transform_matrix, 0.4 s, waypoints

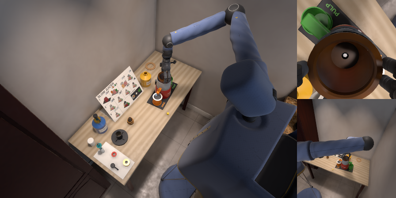R 713 -391 258, -2 2 -100, -82 57 3, 110, tips 0 -70 177, 15 64 178, -15 63 178. Base. Camera 103 435 1418, 39 -40 -83, -72 -69 0
matrix: -0.571 -0.821 -0.015 0.713 -0.821 0.571 0.023 -0.391 -0.010 0.026 -1.000 0.258; gripper: 0.110; thumb: 0.000 -0.070 0.177; index: 0.015 0.064 0.178; middle: -0.015 0.063 0.178
base: 0.000 0.000 0.000

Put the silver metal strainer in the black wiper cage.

matrix: -0.571 -0.821 -0.012 0.713 -0.821 0.571 0.025 -0.391 -0.014 0.024 -1.000 0.247; gripper: 0.096; thumb: 0.000 -0.061 0.177; index: 0.015 0.057 0.179; middle: -0.015 0.056 0.178
